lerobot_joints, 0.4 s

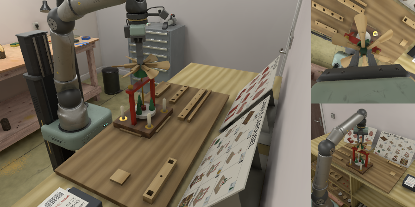R joints 36 11 40 68 -5 103 -28, 478 -25 1131, 0 4 -100, 50 -86 -4, 25. Torso joints 318. Base. Camera 903 -687 1381, -42 77 -48, 88 48 -1
{"j1.pos": 35.8, "j2.pos": 11.0, "j3.pos": 39.7, "j4.pos": 68.3, "j5.pos": -4.6, "j6.pos": 103.0, "j7.pos": -28.0, "grip.pos": 22, "t1.pos": 318.1, "forward.pos": 0.0, "left.pos": 0.0, "turn_left.pos": 0.0}

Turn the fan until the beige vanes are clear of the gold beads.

{"j1.pos": 36.0, "j2.pos": 11.2, "j3.pos": 39.4, "j4.pos": 69.3, "j5.pos": -4.3, "j6.pos": 102.2, "j7.pos": -27.7, "grip.pos": 22, "t1.pos": 318.1, "forward.pos": 0.0, "left.pos": 0.2, "turn_left.pos": 0.0}
